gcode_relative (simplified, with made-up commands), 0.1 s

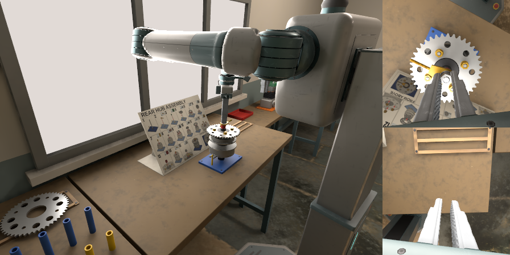R 434 -319 295, 0 1 -100, 0 -100 -1, 16. L 389 53 221, 0 0 -100, -70 71 0, 18. Base. Camera -228 752 579, 71 -58 -40, -63 -78 1

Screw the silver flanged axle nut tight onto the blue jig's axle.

T2 G91 G1 X0.0 Y0.0 Z0.0 A0.0 B0.0 C-11.7 S0.0
